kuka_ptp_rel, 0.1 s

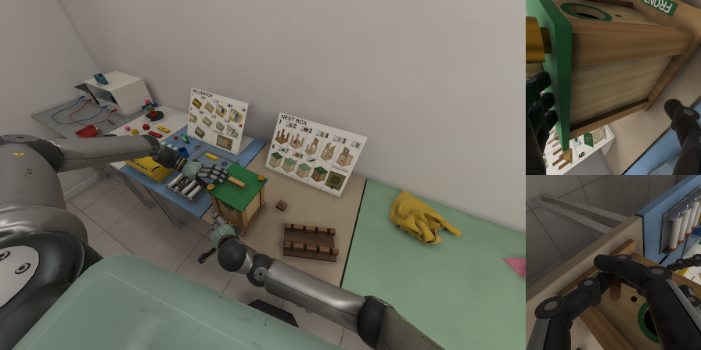R joints 27 1 -86 101 6 -69 24, 345 271 86, 45 52 -73, 26 70 66, 7, tips 0 -11 143, 23 -9 140, 0 14 147, -23 78 145. L joints 82 71 -115 77 -32 56 29, 508 373 137, 12 -82 -56, -6 56 -83, 116, tips 0 65 146, 23 -69 145, 0 -68 145, -23 -68 145. Torso joints 805. Base. Head 20 48. Camera 123 28 730, 63 22 -75, 34 -94 0

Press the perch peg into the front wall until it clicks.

R: PTP_REL {A1 0.42, A2 -1.00, A3 0.71, A4 -1.54, A5 -1.35, A6 0.18, A7 -1.08}
R: GRIP(0.0)
L: GRIP(99.5)
L: SET_thumb({thumb_x 0.0, thumb_y 0.0, thumb_z -0.9})
L: SET_middle({middle_x 0.0, middle_y 2.1, middle_z -0.5})
L: SET_ring({ring_x 0.0, ring_y 2.1, ring_z -0.5})
